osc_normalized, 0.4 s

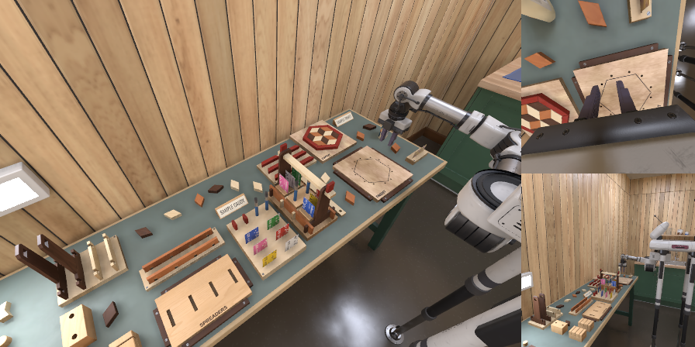R 654 -331 118, -1 -1 -100, -100 0 1, 30. Base. Camera 258 570 809, 58 -37 -72, -57 -82 -4

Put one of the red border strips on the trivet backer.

[0.320, 0.531, 0.019, 0.000, 0.000, 0.000, 0.45, 0.000, 0.000, 0.000]
